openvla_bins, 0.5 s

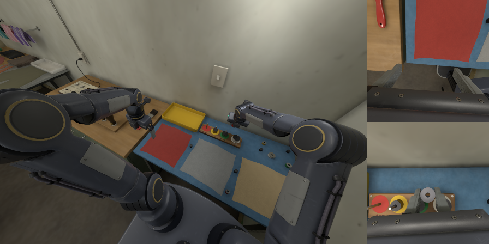R 323 15 772, 17 30 94, 92 30 -26, 28. L -204 50 638, 0 66 75, 88 35 -31, 110. Base. Camera 1541, 0 -66 -76

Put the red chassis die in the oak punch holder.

53 115 138 128 120 120 0 128 128 128 128 128 128 255 128 128 128
